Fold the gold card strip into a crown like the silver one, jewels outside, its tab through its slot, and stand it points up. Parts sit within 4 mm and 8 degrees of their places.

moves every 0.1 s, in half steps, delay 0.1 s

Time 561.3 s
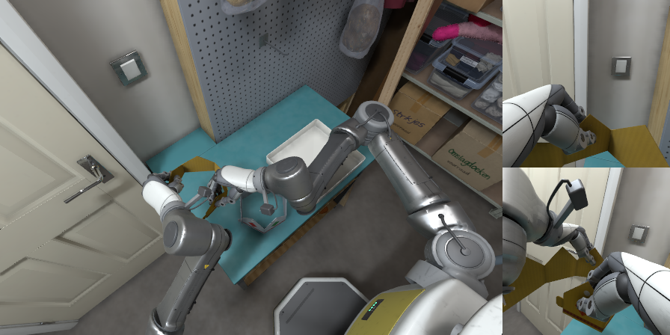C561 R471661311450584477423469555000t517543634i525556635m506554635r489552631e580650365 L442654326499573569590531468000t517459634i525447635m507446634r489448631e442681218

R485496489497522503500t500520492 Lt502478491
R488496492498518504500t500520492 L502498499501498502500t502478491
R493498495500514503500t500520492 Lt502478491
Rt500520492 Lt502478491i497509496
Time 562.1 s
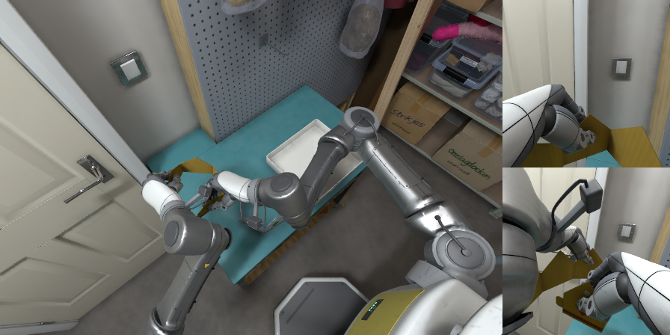C561 R468661309446582482431468565000t517543634i525556635m506554635r489552631e574651363 L441654326499573569589532467000t517459634i525446636m507446634r489448631e442681217

R530502486505468496500t500519492 L500496500494526502500t502478491
R530500486503466495500t500520492 L498496501494528502500t502478491e487480472
R530502486503466495500t500520492 L498496501494528502500t502478491
R530502486505466496500t499519492 L497498500494528502500t502478491
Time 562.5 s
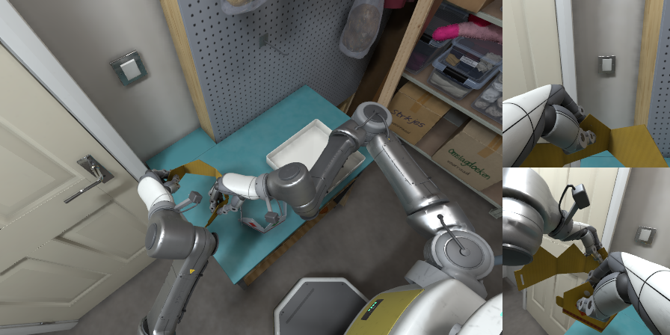C561 R475662305455585472415469543000t517543634i525556635m506554635r489552631e585649367 L441654327513576563579531447000t517459634i525446636m507446634r489448631e438677211

R528502487503466497500t499519492 L500498500494528502500t502478491
R528500487502466496500t499519492 L498498501494528502500t502478491
R528500487502466496500t499519492 L498498501494528502500t502478491
R528500487503466497500t499519492 L500496500494528502500t502478491
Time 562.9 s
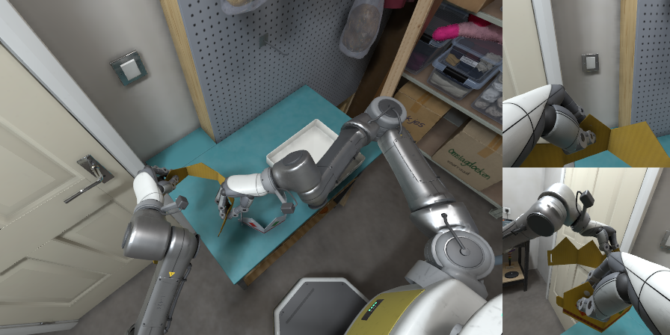C561 R481663302466587464406471519000t517543634i525556635m506554635r489552631e594645368 L441654327525580555565529429000t517459634i525446636m507446634r489448631e437672208

R528502490503466497500t499519492 L500496500494528502500t502478491
R526502491505468496500t499519492m500496498 L500496503494528502500t502478491
R525500490505468496500t499519492r500496498e516456497 L500496503494528502500t501489497i499504499m500501500r500502499
R524500491503466497500t499519493 L500498500494528502500t500499500i500499500m500501500r500501500
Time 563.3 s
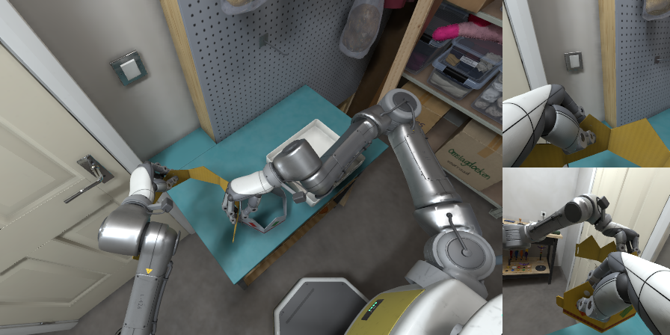C561 R487664300477589460404472493000t517542634i525556635m506554635r489552631e599637368 L441654327535583545547526416000t517459634i525446636m507446634r489448631e436667208

R523500494503466497500t499519493 L500498500494528502500t500501500m500499500r500499500
R524502491503466497500t499519493 L500496503494528502500i500499500
R519500492502474499500t499520493 L498484501496520501500t500500499i500498501m500498500r500499500
R510498497501486502500t499520492 L495464494i500496501m500498500r500498500
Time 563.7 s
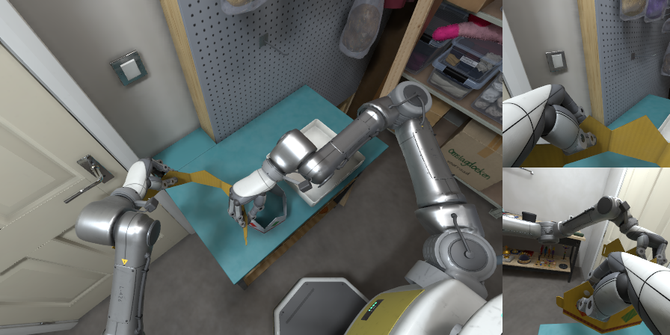C561 R492664298488590458408474472000t517542634i525556635m506554635r488551631e600634368 L441654327541585534530523407000t516462635i525447635m507445634r489447632e436663211

R508502509500488503500t499520492 L488448482500494500500t500503499i501492501m500495500r500495500
R513508523500478503500t499520492 L479448465500480497500t499507499i500486500m500491501r500486500
R517510533500470503500t499520492 L477456459500482497500t498510499i500483500m500488501r500484500
R516510536498468501500t498519492e490542503 L481468461497502500500t499507500i500487500m500490501
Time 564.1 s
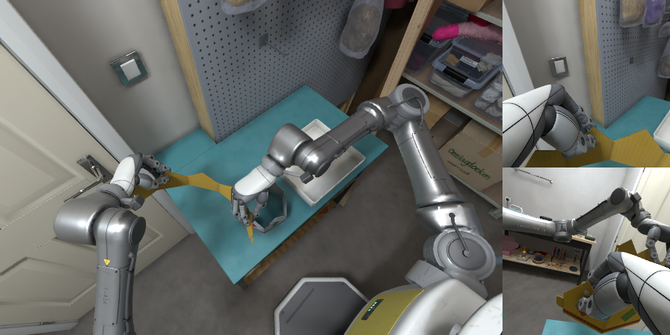C561 R495665302493590456414472457000t517543634i525556635m506554635r488551631e600640369 L437644323541584535535522409013t516467634i525438637m507437634r489437632e434657208

R515508534498472501500t498519492e483534501 L485474463496522501500t500502501i500494500
R514506530498474501500t498519492e482532500 L492480462494532502500t500499500i500499499
R514508527499476498500t498519492 L496486457494534502500t500498500
R513506525499476498500t498519492 L498488453494536502500
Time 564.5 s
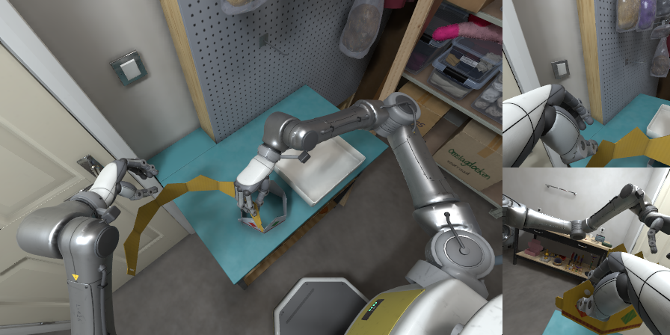C561 R498667309501589454426470440000t517543634i525556635m506554635r488551631e598647369 L434639314545586525519519404025t515471634i525429636m507430635r489429632e434652207

R512506524500476500500t498519492 L501494448496538501500
R513506525500478500500t498519492 L507500445496536501500
R513506525500478497500t498519492 L513504443494536502500
R513506525500478497500t498519492 L517508442494536502500
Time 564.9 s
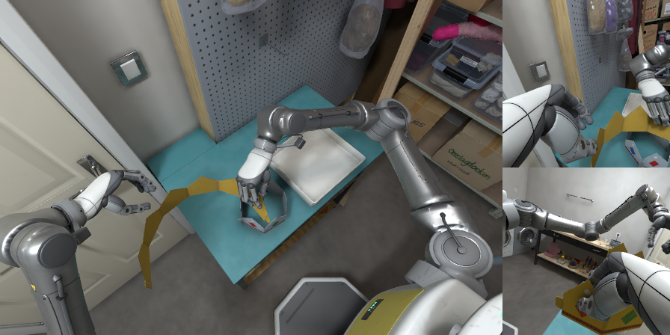C561 R501669315509588454437469428000t517543634i525556635m506554635r488551631e594651368 L435639302549587510492516402024t515470634i525429635m507430635r489429632e434650206

R512506524502478496500t498519493m500497499 L523512443494536502500
R510506525502478496500t498519493 L530514442494538502500
R512506524502476496500t498519492 L534516441496538501500
R513506525502476496500t498519492 L540518444496536501500e498506488
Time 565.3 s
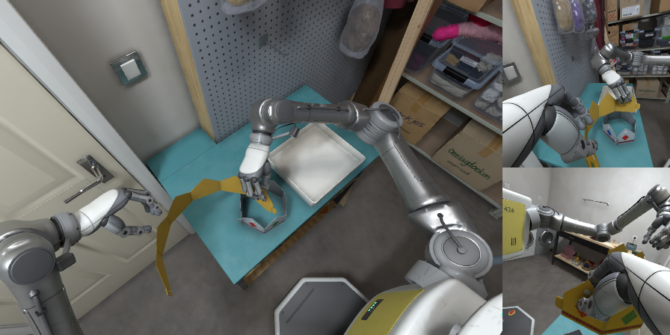C561 R503670320518588456448471420000t517543634i525556635m506554635r488551631e590652368 L439641290548588496468513406024t515470634i525429635m507430635r489429632e434651205

R512506524502478496500t498519492e478500495 L545522448496536501500e496496480
R512506524502478496500t497519492e467496491 L551528448494536499500e498502478
R512506524502478496500t497519492 L554534453494536499500
R513506523502478496500t497519492 L556540461496538501500
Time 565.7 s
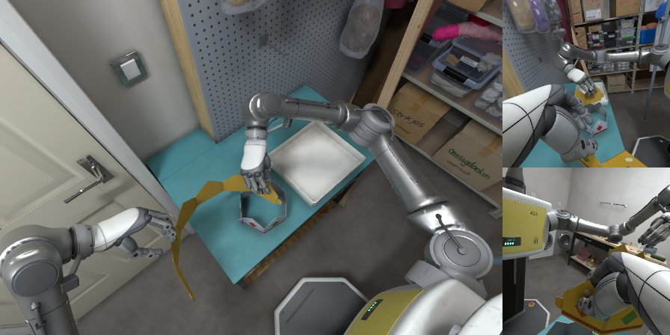C561 R507672327529588461464473411000t517543634i525556635m507554635r488551631e582652366 L449647276543588479441510420024t515470634i525429635m507430635r489429632e433653199

R511506520502480496500t497519492 L551542468496532501500e501522504
R509504514500486497500t497519492 L539536475496524501500e500506490
R505500506502492499500t497519492 L526526481497514500500e499498493
Rt497519492 L514512491e500502500
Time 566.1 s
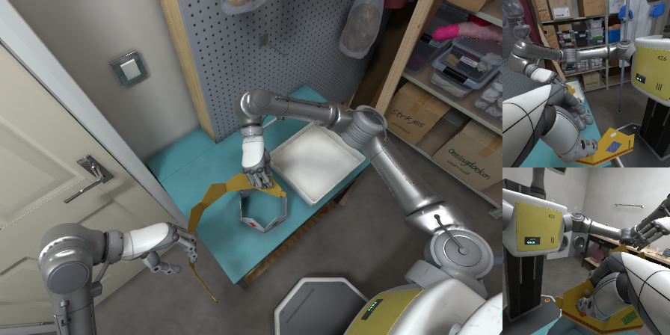C561 R509674331535587465474473407000t517543634i525556635m507554635r488551631e579652365 L458655270537588469425508434024t515470634i525429635m507430635r489429632e433656197

Rt497519492 Le500502503
Rt497519492 L503498500500500500500
Rt497519492
R504498499t497519492 L509506492498500501500
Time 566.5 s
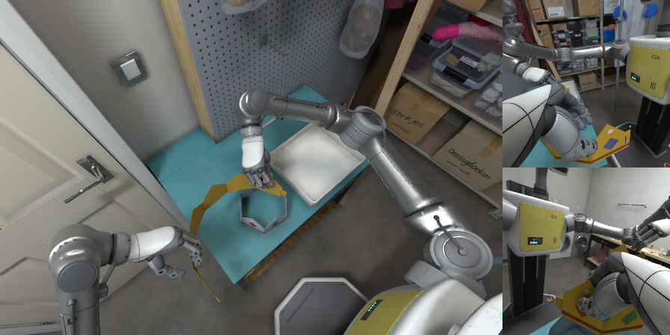C561 R508674331536587467475474407000t517543634i525556635m507554635r488551631e578652364 L459656269536587468424508436024t515470634i525429635m507430635r489429632e433655196

Rt497519492 L523520481494500502500
Rt497519492 L531532475494500502500t500498500i500503500m500503500r500504500
Rt497519492 L529538476t501496500i500504500m500505500r500506500
Rt497519492 L523536481498500501500i500504500r500506500
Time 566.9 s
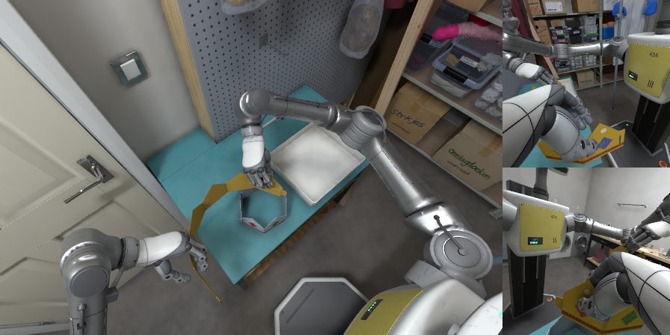C561 R509673331536587467475474407000t517543634i525556635m507554635r488551631e578653364 L464662265535587465424505436021t515469634i525431635m507431635r489431632e433659191

Rt497519492 L517530486t501497500i500504500m500505500r500506500
Rt497519492 L512522490t500497500i500504500m500505500r500506500
Rt496519493 L509514492t500497500i500504500m500505500r500506500
Rt496519493 Lt500497500i500505500m500505500r500506500
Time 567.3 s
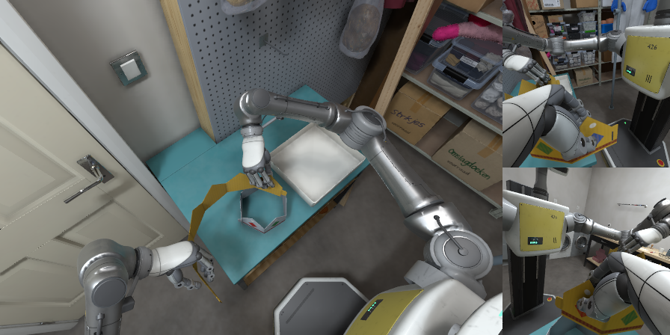C561 R509674331536587467475474407000t517543634i525556635m507554635r488551631e578653364 L467668263535587464424504436013t516465634i525435635m507437635r489438632e433662188

Rt496519492 L503500497t500497500i500505500m500505500r500505499
R500498500500504500500t496519492 L501500504500496500500t500497500i500505500m500505500
R496496501502512499500t496519492 L500500516502490499500t501496501i500505500
R491492502502522496500t496519492 L500500526502484499500i500504500
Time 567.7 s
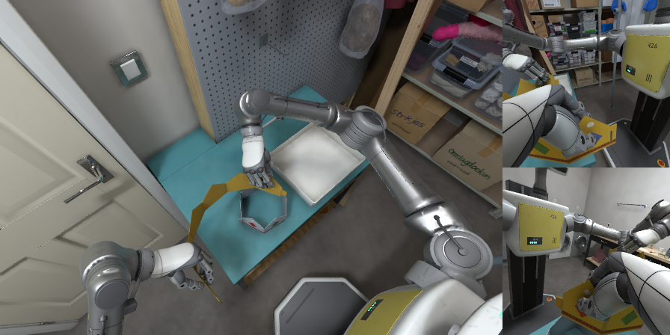C561 R508673331535587466473474407000t517543634i525556635m507554635r488551631e579652365 L467669263536587465425504434002t517461634i525442636m507444635r489444631e433663187

R486490501503530495500t496519492 L501502536502476499500t501495500
R483490501505534496500t496519492e521484506 L499502542503472497500t501495498i499503499m500502499r500503500
R481490502506536495500t496519492 L497502544506472498500t501487495i498507497m499505498r500504500
R480490504505536493500t496519492 L497502544504472499500t502480492i498511495m499507497
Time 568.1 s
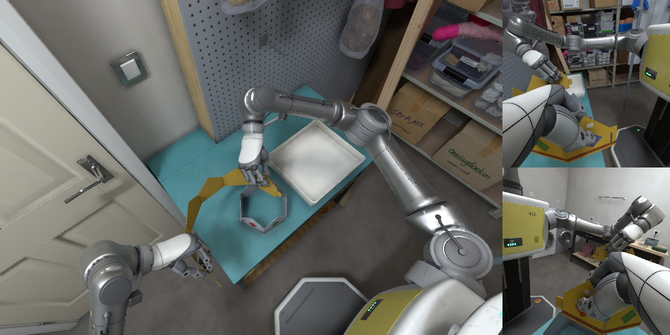C561 R504672331530587461452479415000t517543634i525556635m507554635r488551631e584649366 L466669272543587474438507422000t517459635i525444636m507445635r489446631e433664188

R478492502505536493500t496518492 L497500544503472497500t502479492i498511495r500502499
R475492505508536494500t496518493 L497500544503472497500t502479492i498512495m500506497r500503499
R475490505506534495500t496519493 L496500545504472499500t502479492
R474490506505536496500t496519493 L494500546504470499500t502479492
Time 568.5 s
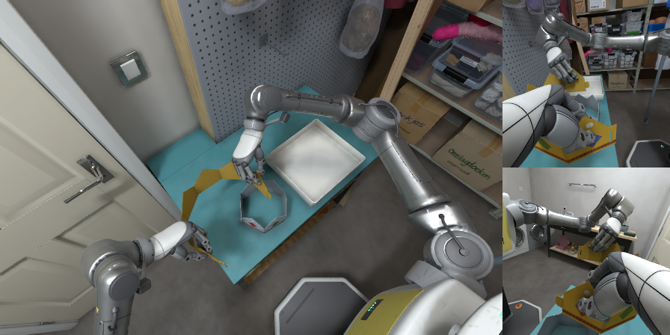C561 R499670332525587458432485428000t517542634i525556635m507554635r488551631e587647367 L465670281548586483453509412000t517458634i525445635m506446635r489447631e433664188

R474494506505536496500t496519493e513480503 L494500546503470497500t502479491
R469498507505536496500t496519492 L494504549503472497500t502479491
R465506514504536499500t496519492 L489512553503470497500t502479491r500504498
R461518519504536499500t496519492 L484522560503470497500t502479492
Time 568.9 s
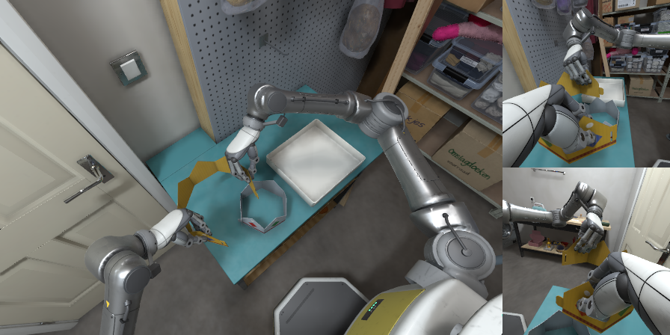C561 R491669334516588455413491452000t517542634i525556635m507554635r488551631e590642367 L463671294552585497476512404000t517458634i526445635m507446635r489447632e434665191

R458528524503536500500t496519492 L479530566502474499500t502479492
R456540531504536502500t495519492 L475540570501476502500t502479492
R455550534503536503500t495519492e497514500 L473546571500476503500t502479491
R455554534501538504500t495519493e497514500 L473548571500478503500t502479491i496511495
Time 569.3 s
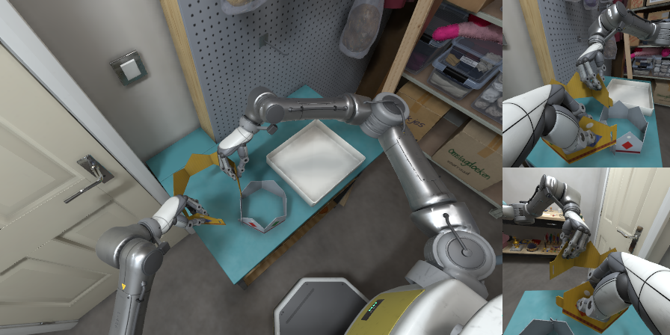C561 R482676339505589454404492474000t517542634i525556635m507554635r488551631e590643367 L459677307553585506493512401000t517458634i526445635m507446635r489447631e434668196

R455556534501538504500t495519493 L472550570500478503500t502479491
R457560533503536503500t495519492 L473556568500478503500t502479492
R459564531501536504500t495519492 L475562567501480504500t502479492
R468576527501530504500t495519492 L482572554499484506500t501479492i498512495
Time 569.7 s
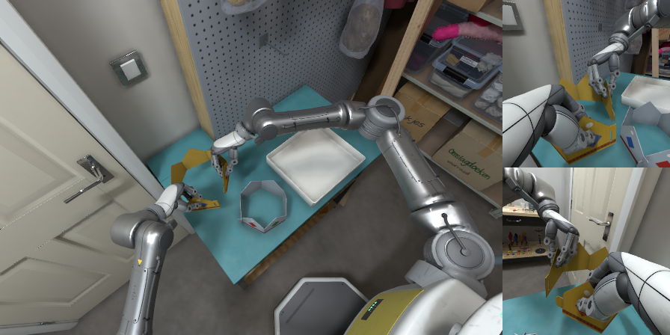C561 R469690348489589455401490504000t517542634i525556635m507554635r488551631e588647367 L451691325550585514510511401000t517458634i524445635m507446635r489448631e437675209

R481590515501520504500t495519492e490542498 L490584532t501479492e515532524
R494586505501510504500t495519492e495542497 L496582514501496504500t501479492
R500566500t495519492 L500564503t501479492
R503540497t495519493 L502538499t501479492
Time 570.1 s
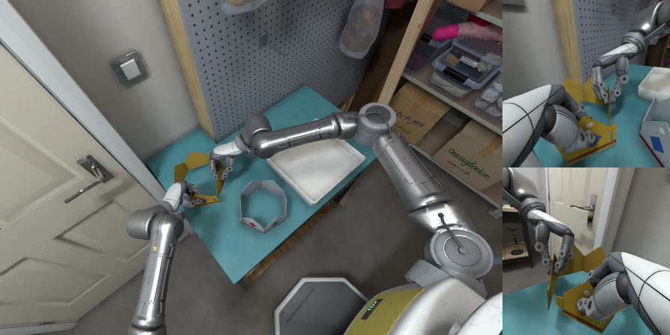C561 R465706351482588456402488517000t517542634i525556635m507554635r488551631e588654367 L449706331548586516515510402000t517458634i525445635m507446635r489448631e440680211

R503516497500502500500t495519493 L502516499t501479492
R502502499t495519492 Lt501479492
Rt495519492 Lt501479492
Rt495519492 Lt501479492
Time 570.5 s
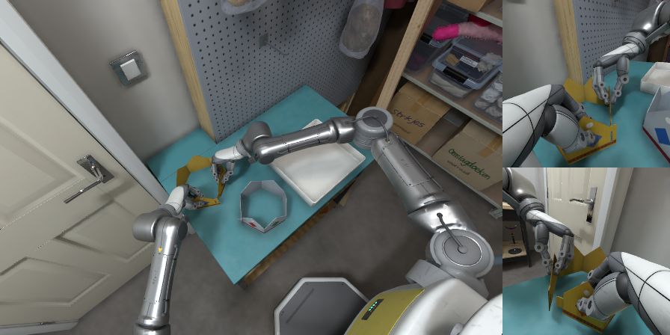C561 R465711352481588456402488518000t517542634i525556635m507554635r488551631e587657367 L449711332547587517516511402000t517458634i525445635m507446635r489448631e441682211

Rt495519492r500496498 Lt501479492
R502498496t495518492 Lt501479492
R500498487500504500500t495518492 Lt501479492
R499498477500506500500t494519493 Lt501479492
R501498479t494519493 Lt501479492
R501498489500502500500t494519493 Lt501479492
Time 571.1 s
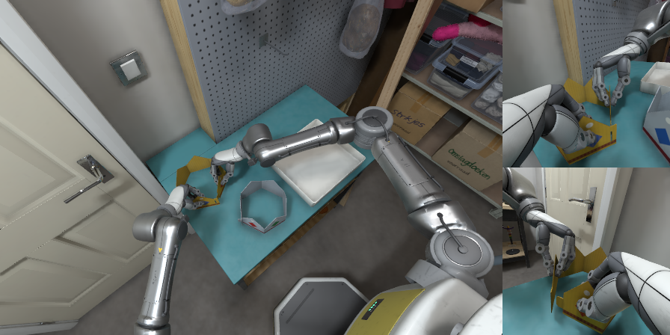C561 R465711349480588457403488520000t517542634i525556635m507554635r488551631e588656367 L449711332547587517516511402000t517458634i525445635m507446635r489448631e441682211

R498498491t494519493 Lt501479492
R497498490t494519493 Lt501479492
R497498487t494519492e490500498 Lt501479492m499505498
R497498487t494519492e490498498 Lt501479492
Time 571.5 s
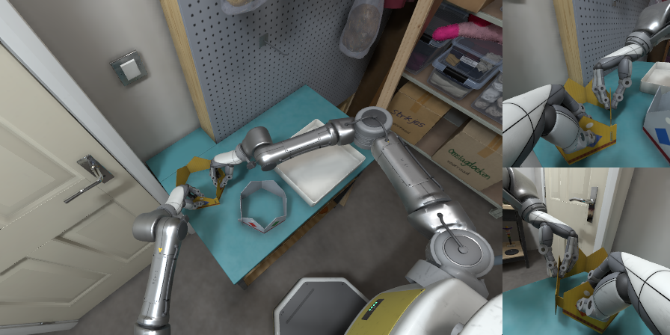C561 R464711347480588457403488521000t517542634i525556635m507554635r488551631e587656367 L449711332547587517516511402000t517458634i525445635m507446635r489448631e441683211

R492498491501502502500t494519492e485498497 Lt501479492r500504498
R488498492501504502500t494519492e483502496 Lt501479492
R488498492t494519493e485506494 Lt501479492
R489498493t494519492i498490496e485506494 Lt501479491
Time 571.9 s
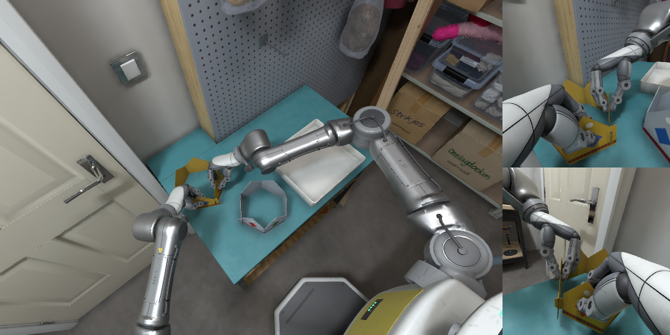C561 R462711345479588458403487522000t517542634i525555635m507554635r488551631e585656366 L449711332547587517516511402000t517458634i525445635m506446635r489448631e441682211

R495500497t494519492 L503500497t501479491
Rt494519492 Lt501479491
Rt494519492 Lt500479492
Rt494519492 Lt500479492
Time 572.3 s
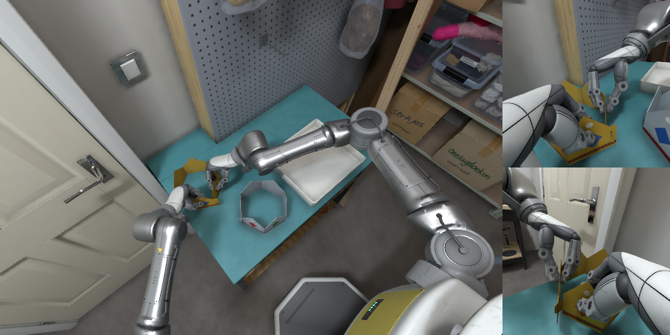C561 R460711345479588458403487522000t517542634i525555635m507554635r488551631e584656366 L449711332547587517516511402000t517458634i525445635m506446635r489448631e441682211

Rt494519492 Lt500479492
Rt494519492 Lt500479492
R504502499t494519492 L502502499498500501500t500479492
R510508500500498503500t494519493 L504506499500500503500t500479492
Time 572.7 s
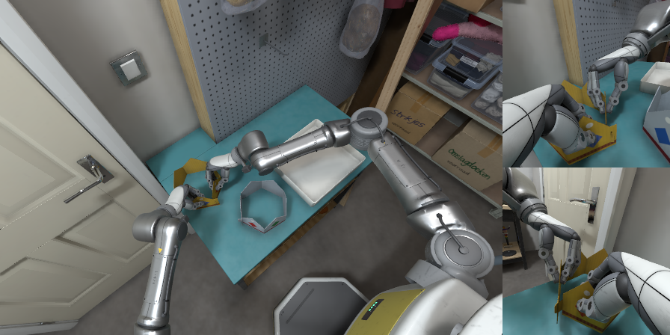C561 R460711345479588458403487522000t517542634i525555635m507554635r488551631e584656366 L449711331547587517516511402000t517458634i525445635m506446635r489448631e441682211

R516512500t494519493 L507510499501500504500t500479492
R514512499500498503500t493519493 L507512499t500479492
R512510495t493519493 L504508499500500503500t500479492
R506504492t493519492 Lt500479492
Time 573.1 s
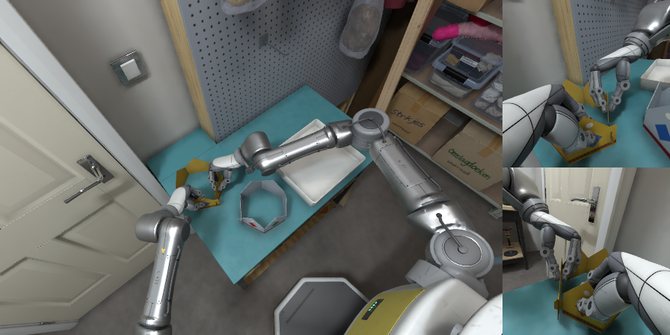C561 R463714345478588457403486521000t517542634i525555635m507554635r488551631e587658366 L449714332545588517515511402000t517458634i525445635m506446635r489448631e441684211

R504500489t493519492 Lt500479492
R503498487t493519492m500497498 Lt500479492
Rt493519492 Lt500479492
R502498496t493519493 Lt500479492
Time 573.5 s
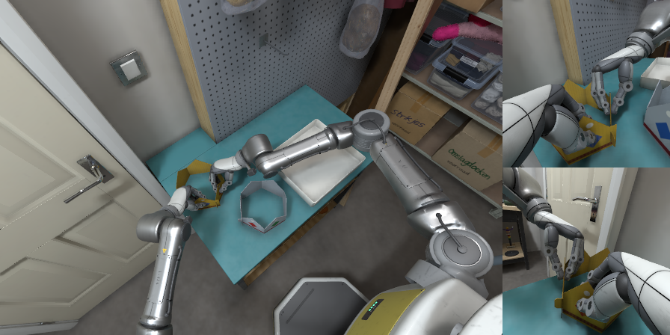C561 R463715343478588457403486521000t517542634i525556635m507554635r488551631e587659366 L449714332544588517515511402000t517458634i525446635m506447635r489448631e441684211

Rt493519493r501496498 Lt499479492
R502498496t493519493m500498499 Lt499479492
Rt493519492 Lt499479492
R503498497501502502500t496510497i498495498m500499500r500498499 L502500499t499489497i498506498m500502499r500502499
R502500499t500500499i500499500m499500500r499500500 Lt500499500i500499500m500500501r500501500
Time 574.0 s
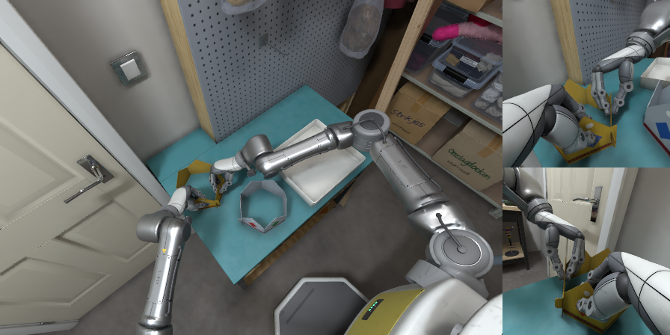C561 R464715343477588458403485521000t517542634i525556635m507554635r489551631e587659366 L449714332544588517515511402000t517459635i525446635m506446635r488448631e441684211

Rt500499500i500501500m500501500r499501500 L502500499t500501500m500499500r500499500
Rr500501500 Li500499500
Rt500499500i500501500m500501500r500501500 Lt500500499m500499499r500499500
Ri500501500m500502500r500502500 Lt500501500i500499500m500498500r500498500
R504494499t499496500i500505500m500505500r500505500 L499494498t499504500i500495500m500495500r500495500
R507484505t499492500i500510500m500512500r500512500 L493484495t499508499i500489499m500489500r500488500
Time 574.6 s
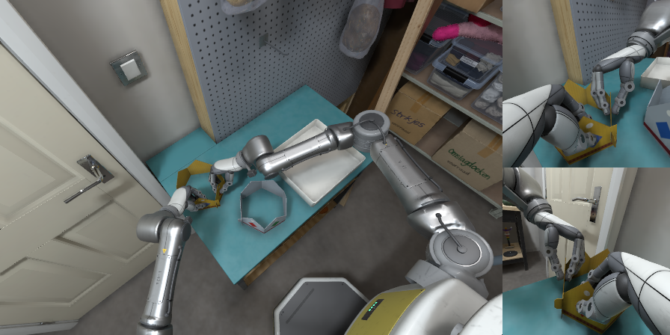C561 R463715343477588458404485522002t517539634i525558636m507556635r488553631e587660367 L449715332544588517515511402002t517461635i525443635m506444635r488445631e441684211

R511462514t498490500i500512500m500513500r500516501 L485462491t498510500i500487500m500487500r500484500
R517436524t499494500m500510500 L474434488t499507500m500490500
R520414530r500507500 L466412484t500502500m501495500
R521404532t500501500 L466402484t500499500
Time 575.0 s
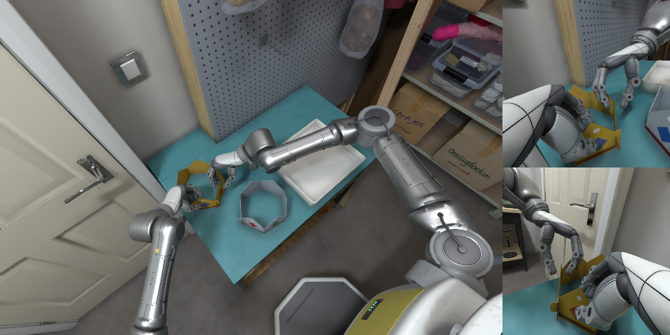C561 R466705348477588458404485522024t515530634i525570635m507570635r488569632e591651368 L444704330544588517515511402024t515471634i525430635m506430635r488429631e438677210

R520398530e517446502 L467398485
R516396526e507448499 L473396489
R511404520e503458497 L480404491
R509420514e497468497 L485418494
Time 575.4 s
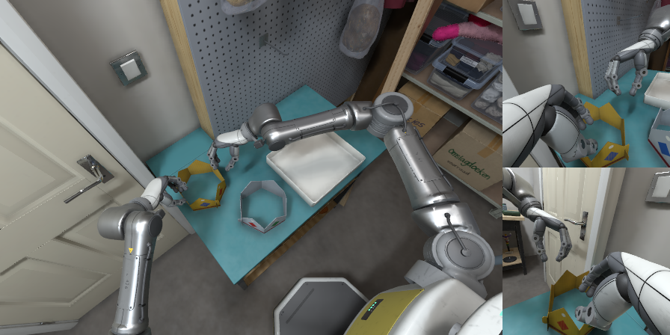C561 R469683355477588458404485522024t515531634i525571636m507571635r488571631e595640368 L438682327544588517515511402024t515470634i525429635m507430635r488429631e436665211

R506448508e497480497 L491446495
R504476502 L497478497
hold
R502500499 L502500499
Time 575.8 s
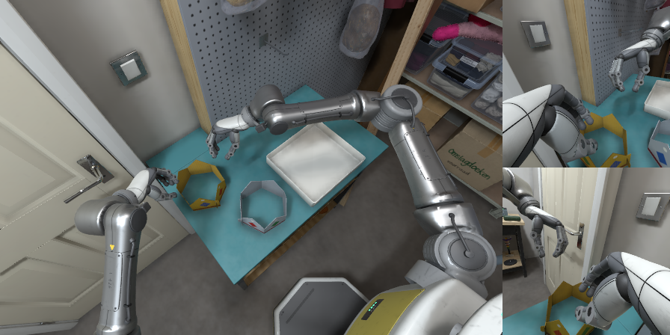C561 R471674356477588458404485522024t515531634i525571636m507571635r488571631e596636368 L436673326544588517515511402024t515470634i525429635m507430635r488429631e436661212

hold
hold
hold
hold
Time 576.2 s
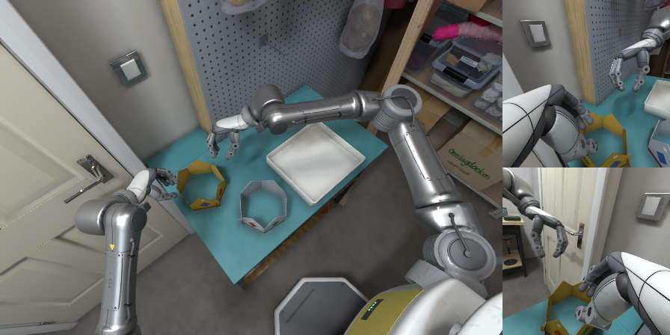C561 R471674356477588458404485521024t515531634i525571636m507571635r488571631e596636368 L436673327544588517515511402024t515470634i525429635m507430635r488429631e436661212

hold
hold
hold
hold
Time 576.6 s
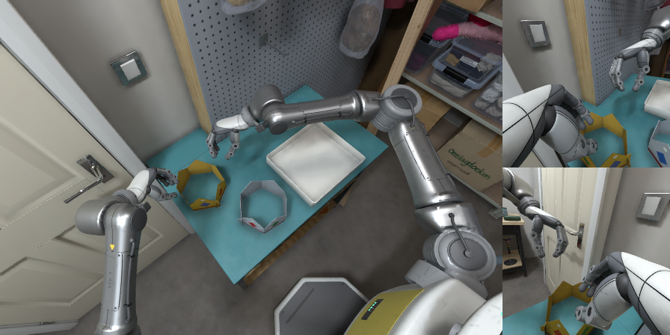C561 R470674356477588458404485522024t515531634i525571636m507571635r488571631e596636368 L436673327544588517515511402024t515470634i525429635m507430635r488429631e436661212

done
